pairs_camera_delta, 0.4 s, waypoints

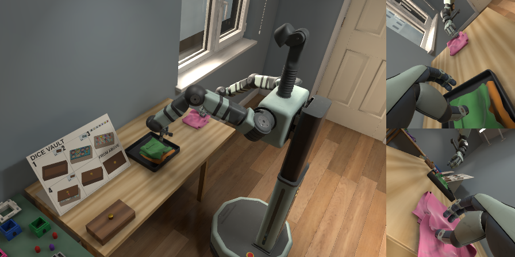R 64 -85 2004, -42 89 20, -56 -8 -83, 23, tips 13 21 105, 20 57 105, 5 58 105, -8 34 55. L -154 42 1631, -6 73 68, -26 65 -71, 40, tips 13 -13 104, 20 -66 105, 5 -66 105, -9 -33 55. Base. Camera 1194, 8 -78 -62

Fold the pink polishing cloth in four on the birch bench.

R: position x=-2 y=+2 z=-4 grip=+1 thumb thumb_x=+0 thumb_y=+0 thumb_z=+0 index index_x=+0 index_y=+0 index_z=+0 middle middle_x=+0 middle_y=-1 middle_z=+0 ring ring_x=+0 ring_y=+0 ring_z=+0 | L: position x=+0 y=+0 z=+0 grip=+1 thumb thumb_x=+0 thumb_y=+0 thumb_z=+0 index index_x=+0 index_y=+0 index_z=+0 middle middle_x=+0 middle_y=+1 middle_z=+0 ring ring_x=+0 ring_y=+0 ring_z=+0
